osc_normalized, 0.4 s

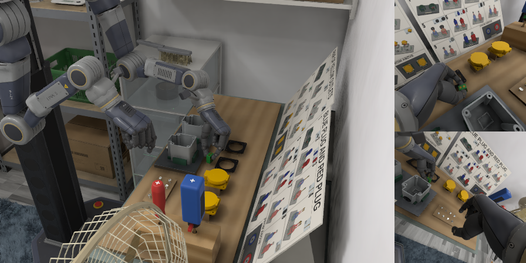R 399 -185 162, 0 0 -100, 100 -1 0, 26, tips 15 18 124, 15 75 125, 6 43 74, -10 41 66, -21 39 60. L 549 -18 49, -9 -41 -91, -98 22 0, 3, tips 15 -33 124, 16 -58 125, 6 -44 68, -10 -41 60, -21 -40 55. Base. Camera 806 -897 743, -27 79 -55, 95 31 -1

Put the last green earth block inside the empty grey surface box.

[0.000, -0.002, 0.000, 0.000, 0.000, 0.000, 0.45, 0.000, 0.000, 0.000, 0.000, 0.000, 0.000, 0.000, 0.000, 0.000, 0.000, 0.000, 0.000, 0.000, 0.000, 0.000, -0.001, 0.201, 0.206, 0.000, 0.000, 0.000, 1.00, 0.000, 0.000, 0.000, 0.000, 0.000, 0.000, 0.000, -0.001, -0.006, -0.006, -0.008, -0.006, -0.002, -0.003, -0.007, 0.000, 0.000, 0.000]
